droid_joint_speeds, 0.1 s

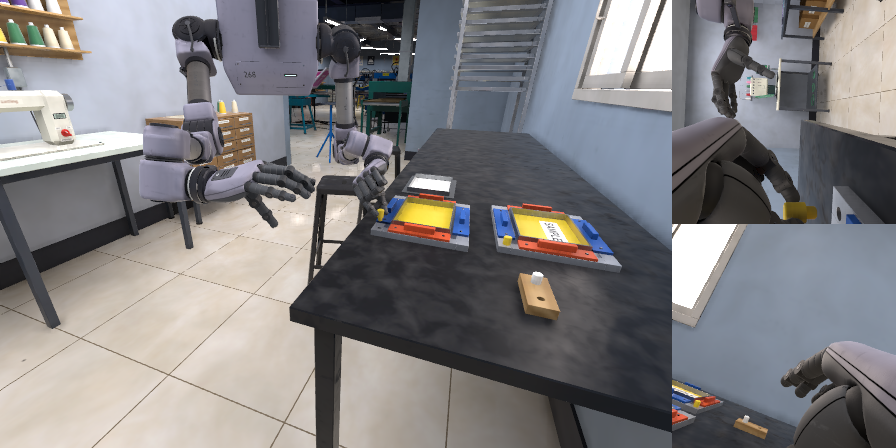R joints 38 -8 65 77 -76 -61, 616 56 931, 0 78 -62, 34 58 74, 96, tips 15 -12 123, 26 105 124, 5 106 125, -16 106 122, -40 102 103. L joints -16 4 126 23 -40 -71, 477 262 861, 74 29 -60, -53 81 -26, 4, tips 15 -32 124, 21 -58 125, 5 -44 65, -12 -41 59, -27 -39 53. Torso joints 422. Base. Camera 1167 78 1132, -91 11 -40, 11 99 2

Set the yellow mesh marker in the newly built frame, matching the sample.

[-0.01, 0.00, 0.01, 0.00, 0.00, 0.01, 0.00, 0.000, 0.000, 0.000, 0.000, 0.000, 0.000, 0.000, 0.000, 0.000, 0.000, 0.000, 0.000, 0.000, 0.000, 0.000, -0.01, -0.06, -0.03, 0.01, 0.02, -0.08, 1.00, 0.000, 0.000, 0.000, 0.000, 0.000, 0.000, 0.000, 0.000, 0.000, 0.000, 0.000, 0.000, 0.000, 0.000, 0.000, 0.000, 0.000, 0.000, 0.00]
